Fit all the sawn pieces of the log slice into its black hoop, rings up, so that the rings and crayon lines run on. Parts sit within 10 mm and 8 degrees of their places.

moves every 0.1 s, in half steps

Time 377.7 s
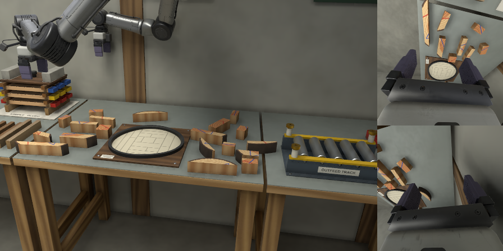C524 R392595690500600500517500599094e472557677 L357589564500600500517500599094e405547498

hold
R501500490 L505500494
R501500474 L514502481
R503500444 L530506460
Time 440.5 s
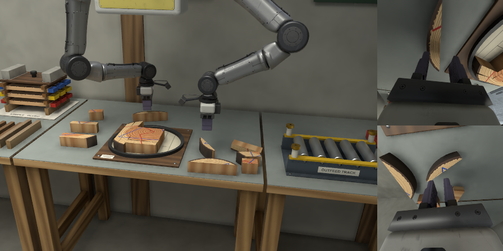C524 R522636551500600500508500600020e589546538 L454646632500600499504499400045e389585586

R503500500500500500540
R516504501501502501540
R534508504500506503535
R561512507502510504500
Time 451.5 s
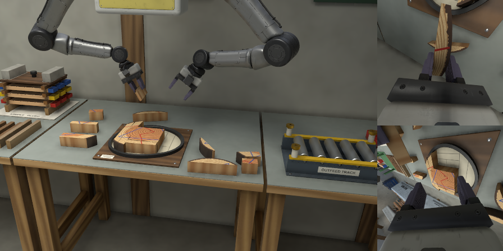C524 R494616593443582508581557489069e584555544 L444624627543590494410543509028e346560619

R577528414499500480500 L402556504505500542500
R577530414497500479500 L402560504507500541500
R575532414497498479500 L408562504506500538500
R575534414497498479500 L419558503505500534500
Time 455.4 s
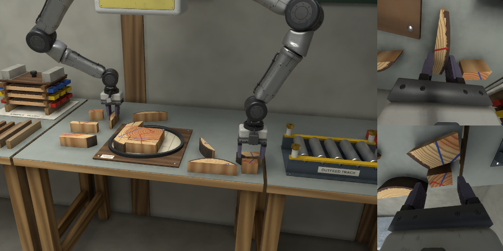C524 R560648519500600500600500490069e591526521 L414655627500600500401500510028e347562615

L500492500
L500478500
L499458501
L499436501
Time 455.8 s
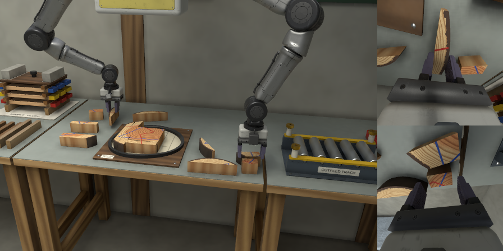C524 R560648519500600500600500490069e591526521 L413648627500600500401500510028e345561616

R500500500 L503432494501496501500
L510446480501488501500
L522466455500478500500
L531480429499466499500
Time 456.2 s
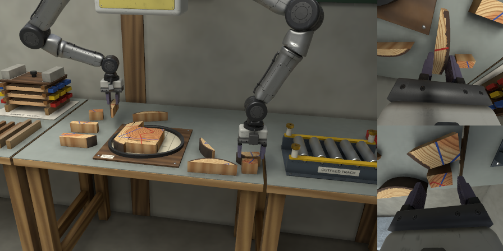C524 R560648519500600500600500490069e591526521 L417637621500600500400500498028e342558613

L540488410500454500500
L547494397500448500500
L551498392500446500500e536542406
L550500390500444500500
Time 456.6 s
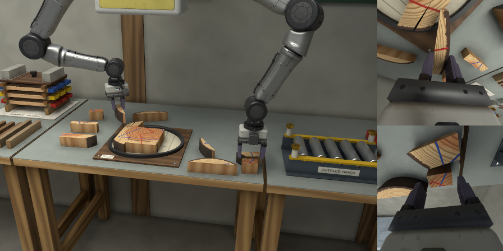C524 R560648519500600500600500490069e591526521 L425636601500600500407500464028e347566597

L550500390500442500500
L550500390500444500500
L550500390499444499500
L550500390499444499500
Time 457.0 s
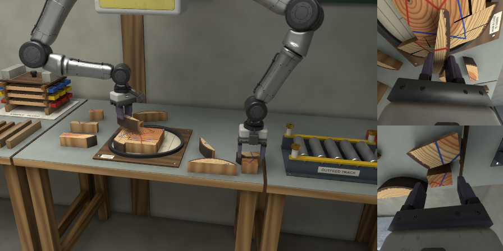C524 R560648519500600500600500490069e591526521 L438636574500600500434500425028e357571574

L549502391500444500500
L549504391500444500500
L547506397500448500500
L539506411500454500500
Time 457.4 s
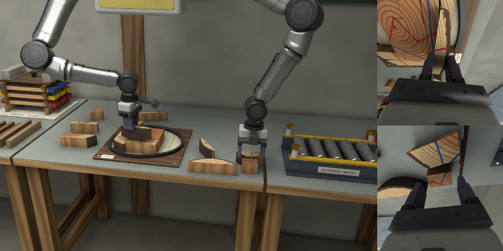C524 R560648519500600500600500490069e591526521 L448637551500600500469500405028e369569551

L529504435499466499500
L518502459499480499500
L510502480500490500500
L504500493500496500500
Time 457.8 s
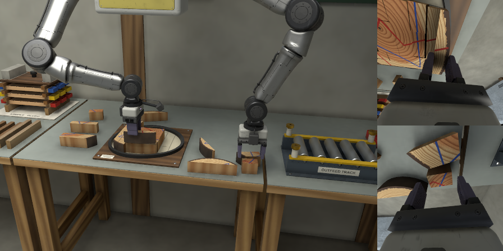C524 R560648519500600500600500490069e591526521 L452638543500600500483500401028e374567543

hold
L499500501
hold
R500504500 L501504499
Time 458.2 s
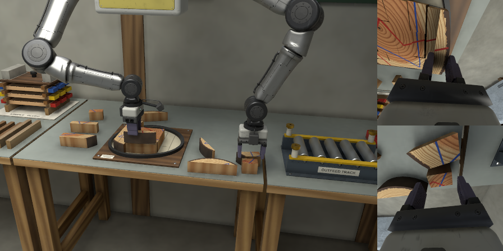C524 R560648519500600500600500490069e591526521 L452638543500600500483500401028e374567543

R500510500 L503510494
R501512501500498500500 L504516493
R501512501 L501520496
R500512500 L499524501
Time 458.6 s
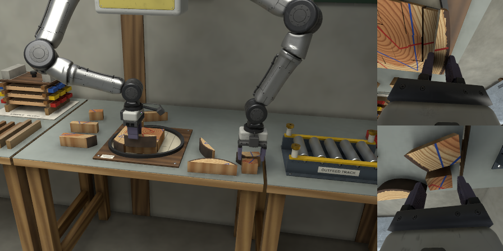C524 R561651519500600500600500491069e590528521 L452641542500600500483500401028e376567543

R500512500 L496530507
R499512501 L495530509
R501510501 L495524509
R500508500 L496518504
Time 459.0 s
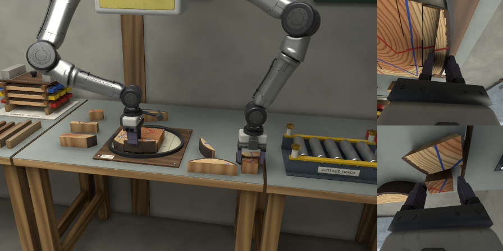C524 R560654519500600500600500491069e588530521 L451648543500600500483500401028e376569545

R500506500 L499518501
R500506500 L500516500
L500512500
R500504500
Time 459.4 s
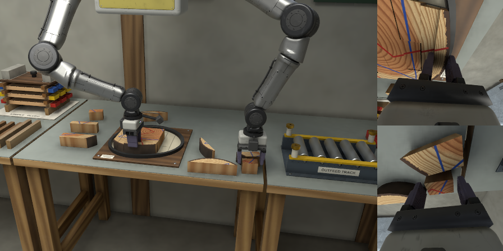C524 R560655519500600500600500491069e588531521 L451651544500600500483500401028e377570546

R500502500 L500502500
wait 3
R500500500500500500477 L500502500500500500510
L500502500500500500507
hold
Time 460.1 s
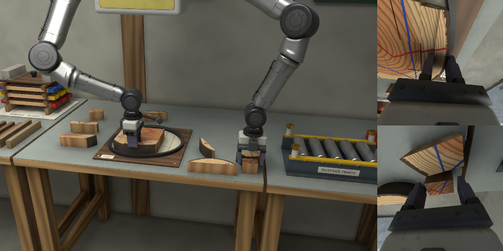C524 R560655519500600500600500491069e588531521 L451651544500600500483500401028e378570546

hold
hold
hold
hold
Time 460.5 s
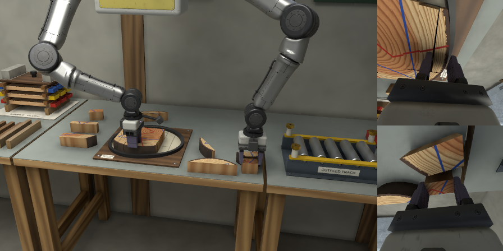C524 R560655519500600500600500491054e588531521 L451651543500600500483500401035e378570546

hold
R501492501 L500494500
R501478501 L500480500
R500458500e528468514 L496470507500498500514
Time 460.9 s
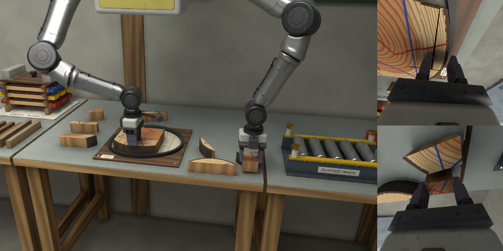C524 R560651519500600500600500491054e589530521 L451648544500600500484500401035e377569545

R500434497e544454532 L487468521
R493432505e546456539 L471474544500496500500
R481446515e533474535 L457482566500494500500
R456466528e519498530 L441492587500492500500
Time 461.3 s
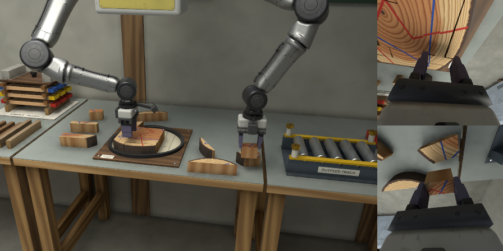C524 R557638521500600500600500491054e597522528 L444643555500600500487500401049e369568548

R433480545e501518514 L433496601500490500500
R414490560500502500500e486536501 L430498609500488500500
R402496565 L430500609500488500500
R396498571500502500500 L428500607500490500500
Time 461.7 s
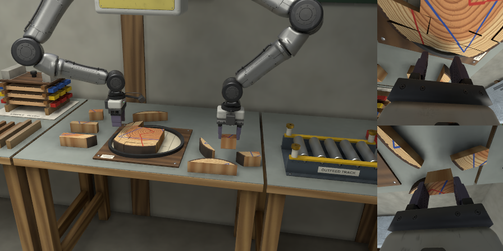C524 R538636534501600500599499490054e595529529 L429643578500600500496500400049e356566560

R395500572 L430500609500490500500
R395500572501502501500 L430500609501488501500
R396500571501504501500 L431502607501488501500
R396500571 L429504606500490500500
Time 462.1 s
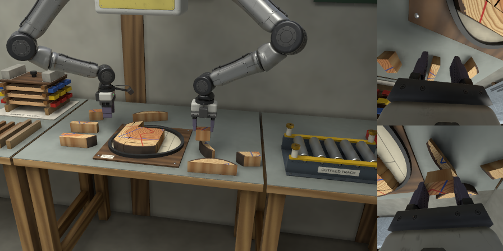C524 R515636550500600500599500488054e583544526 L413643602500600500504500400049e345563573

R395500572500502500500 L428506607500490500500
R395500572500502500500 L430510609500490500500
R396500571 L431514607500490500500
R396502571500502500500 L435516600500490500500
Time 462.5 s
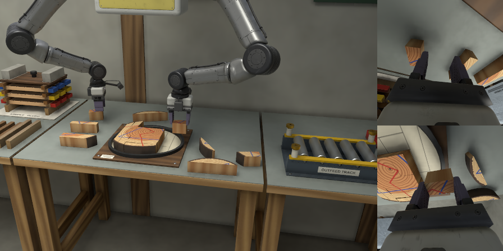C524 R492636566500600500599500487054e563562527 L398645625500600500512500401049e338559587

R396502571500504500500e399570535 L442518585500490500500
R396504571e399562544 L457516563
R399506571500502500500e395554548 L475510540501496501500
R403506566e399544547 L487506521
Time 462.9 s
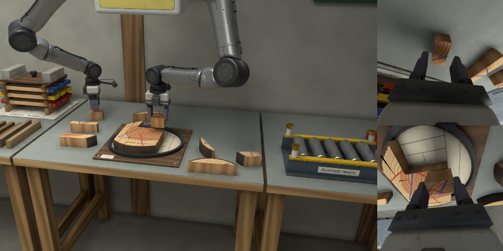C524 R469637581500600500599500485054e540576536 L390648638500600500517500401049e337557594

R415504556501502501500e413532543
R437504543
R463502526
R482500511
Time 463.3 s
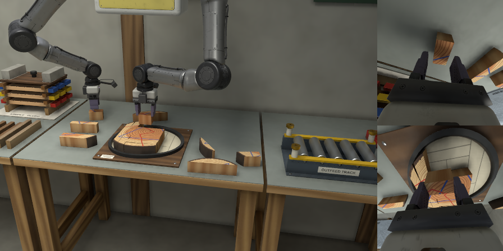C524 R458638589500600500599500484054e525581543 L389648638499600500517500401049e337558594

R495500503
hold
hold
R501518501500502500500 L501508499
R504536501 L503518497
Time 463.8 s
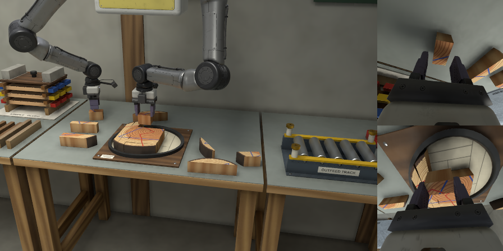C524 R457639590500600500599500484054e524581544 L389649638499600500517500401049e337558594

R503542500 L504520498499502499500
R499540499 L504518498
R494534497 L500514500
R494526495 L500512500
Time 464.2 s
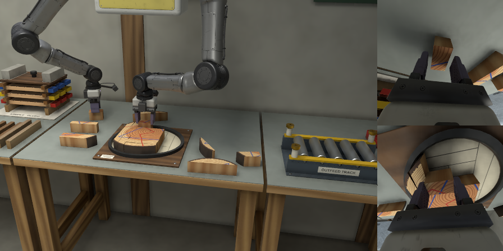C524 R457648590500600500599500483054e523582545 L390653638500600499516499401049e339560594

R494518495 L500510500
R496512496 L501508499
hold
hold
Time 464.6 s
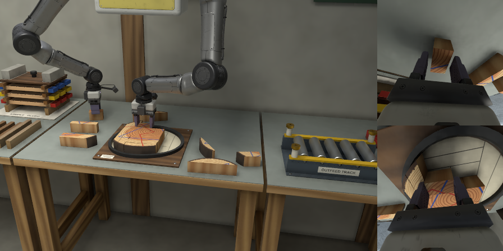C524 R456651589500600500599500483054e522582546 L390655638500600499516499401049e340561594

hold
R499502499497500500510 L499500499500500500477
R499502499497500500507
R500500500500500500500
hold
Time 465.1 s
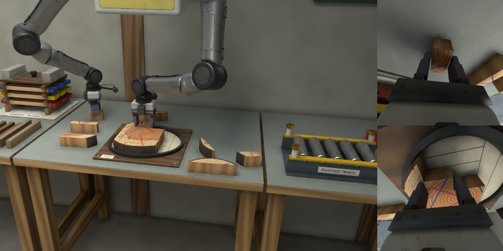C524 R456651589500600499599500483064e522582546 L390655637500600499516499401036e340561594

hold
hold
R500492500 L500492500
R500478500 L500478500
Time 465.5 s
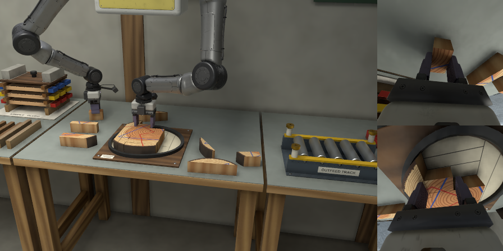C524 R456651589500600499599500483061e522582546 L390655637500600499516499401034e340560594

R507470495500496500490e517498496 L499456501
R521470489500490500500 L499434501
R543476479500480500500 L507432498501508499500
R567482464500468500500 L516448491500520500500
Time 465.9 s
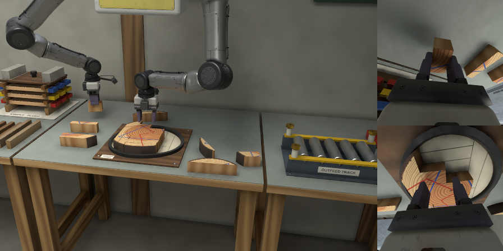C524 R461644586500600500600500492051e529581544 L390642638500600500513500401034e334554595

R589490451500460500500 L534466477500538500500
R602496446500454500500e617470495 L555480469500562500500
R606498445500450500500e623462503 L569488459500582500500
R610500446500448500500 L577494453500594500500
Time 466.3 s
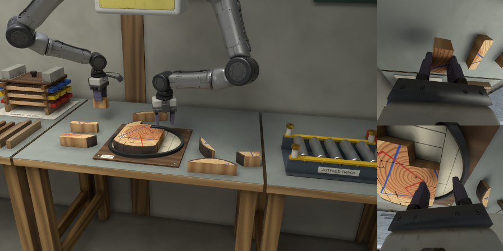C524 R482643575500600500597500526051e553575542 L401636631500600500470500405034e335555598

R609502442500448500500 L582498450500598500500
R607500440500450500500 L584500449500600500500
R607500443499450499500 L582500450500600500500
R607500443499448499500 L582500450500600500500
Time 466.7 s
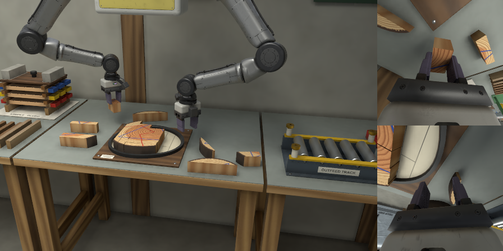C524 R506643562500600500580500561051e577561543 L419636620500600500412500452034e344563604

R606502445500448500500 L582500450499600499500
R607502443500450500500e575430519 L584500449499600499500
R607504443500450500500 L581500449500600500500
R609506444500450500500 L581500449500602500500
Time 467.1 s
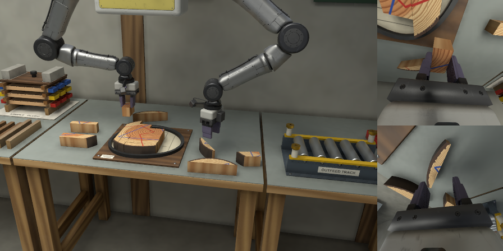C524 R529643550500600500550500587051e593546546 L437636608500600500403500526034e358571612

R607510443500450500500 L582500450500602500500
R607516443500448500500 L582500450500600500500
R600518448500452500500 L581502449499600501500
R587516454500460500500 L581504449499600501500e608518535
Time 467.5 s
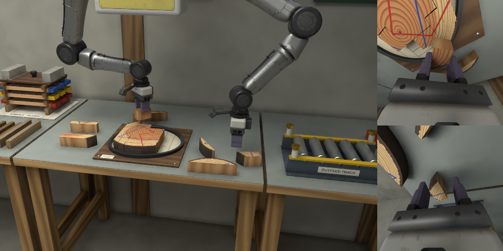C524 R550646539500600500518500598051e600535547 L453637599500600500441500581034e379577622

R566514465500470500500 L577506453499594499500
R540510477499480499500 L567506458499582499500
R518504489499490499500 L548504470500560500500
R504502498 L530502481500538500500
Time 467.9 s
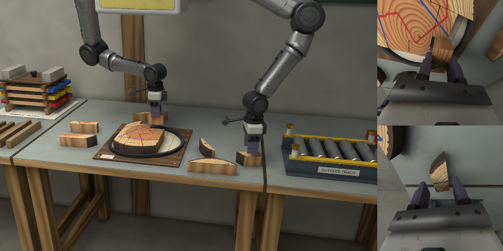C524 R562648532501600500498500600051e602532547 L469638589500600500504500600034e399579628

R500502500500500500500 L515502489500520500500
hold
hold
hold
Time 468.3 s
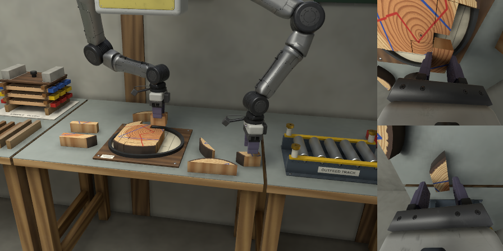C524 R563648532500600500497500600051e602532547 L471638587500600500517500599034e403579628

R500508500 L503516503
R499516501 L503534503
R497520500 L501542501
R497518500 L499540499499500499500
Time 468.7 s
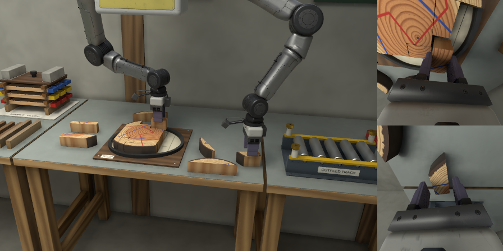C524 R563651533500600500497500600051e600534547 L472643587500600500516500599034e403579627

R499516501 L496534496
R499512501 L494526495
R500510500 L496518496
R501506499 L499510499
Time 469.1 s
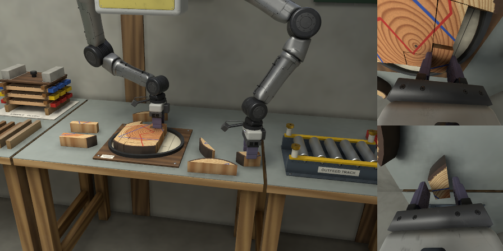C524 R562654533500600500497500600051e599537547 L471650587500600500516500599034e403580626

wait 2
L500500500
hold
R500500500500500500477 L500500500500500500510
L500500500500500500507
hold
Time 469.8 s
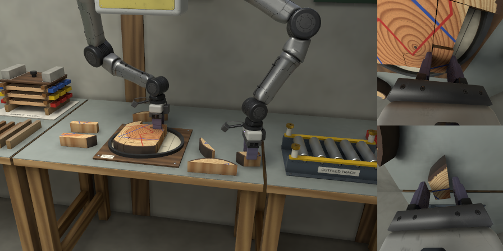C524 R562655532500600500497500600049e599537547 L471651587500600500516500599034e403580625

hold
hold
hold
R500498500 L500498500
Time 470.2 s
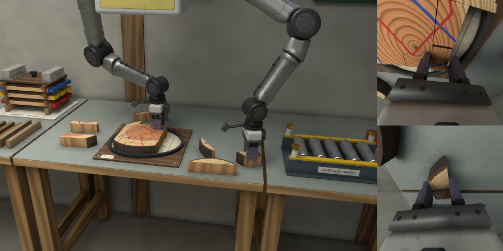C524 R562655532500600500497500600036e599537547 L471651587500600500516500599041e403580625

R500486500 L500486500
R500470500 L496472502e490498502
R500446500 L483468504
R497430500500498500500 L463472505500498500500
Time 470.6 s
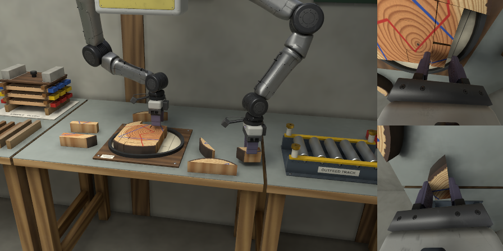C524 R562648533501600500497500600036e602532547 L469646587500600500516500599041e401579626

R485438502500492500500 L434480511
R465456509501484501500 L407486514500498500500
R433474518501470501500 L382494518501496501500
R406484524500456500500e485542508 L374498521501496501500e386462513
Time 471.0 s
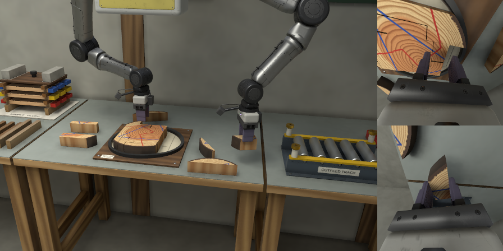C524 R555637534500600500484500599036e604527548 L451643590500600500514500599041e383575631

R387492528500448500500 L369500520499496501500e381454507
R377498530500442500500 L369500520
R374500530500440500500 L371502521500496500500
R374500530501440501500 L372504520
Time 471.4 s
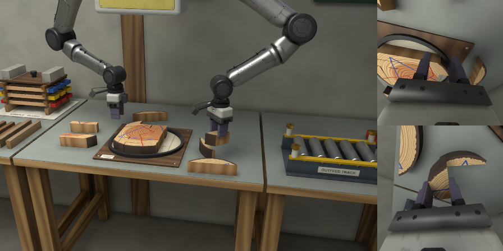C524 R529636541501600500445500583036e595544550 L422643594500600500512500599041e358563632

R374500530500440500500 L372510520500496500500
R374500530500440500500e420596530 L374516518500496500500
R373502531499440501500 L385520518
R377506532500440500500 L406520515500498500500
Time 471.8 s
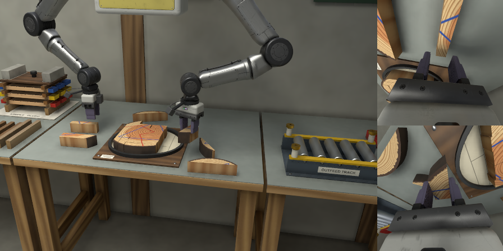C524 R504636546500600500417500555036e578564556 L398645598500600500509500600041e340548629

R392506527500448500500 L440516510
R412506520500456500500 L466510505
R443506513500470500500 L486506504
R465504509500484500500
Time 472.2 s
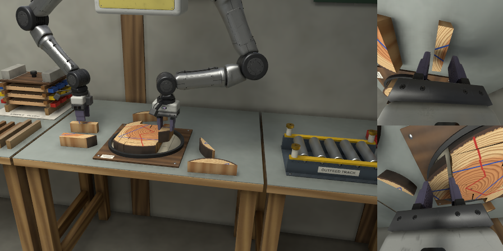C524 R481638552500600500402500520036e561577563 L386648600500600500508500600041e335544628

R486502504499492501500
hold
hold
hold
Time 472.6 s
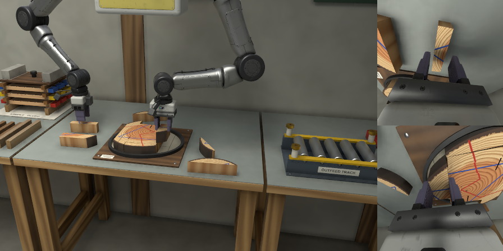C524 R479638553500600500401500516036e559577564 L386648600500600500508500600041e335544628

R501516499 L501508499
R501532499501502499500 L501514499500498500500
R500536500 L501516499
R494532500 L501514499
